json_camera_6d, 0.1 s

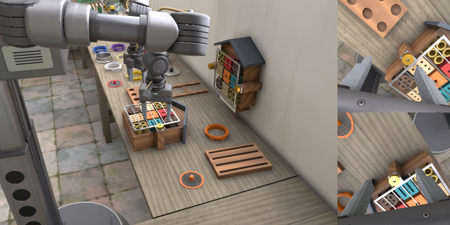R -43 14 1109, 0 84 54, -100 -4 7, 73. L -135 -137 1342, 0 84 54, 76 35 -55, 73. Base. Camera 1585, 0 -84 -54
{"right": {"position": [-0.043, 0.014, 1.109], "rotation": [-0.086, 0.540, -0.837, -0.996, -0.043, 0.074], "gripper": 0.073}, "left": {"position": [-0.135, -0.137, 1.342], "rotation": [0.652, -0.410, 0.638, 0.758, 0.347, -0.552], "gripper": 0.073}, "base": [0.000, 0.000, 0.000]}

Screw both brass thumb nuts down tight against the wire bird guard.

{"right": {"position": [-0.054, 0.023, 1.066], "rotation": [-0.085, 0.539, -0.838, -0.996, -0.044, 0.073], "gripper": 0.083}, "left": {"position": [-0.164, -0.166, 1.361], "rotation": [0.652, -0.407, 0.640, 0.758, 0.350, -0.551], "gripper": 0.084}, "base": [0.000, 0.000, 0.000]}
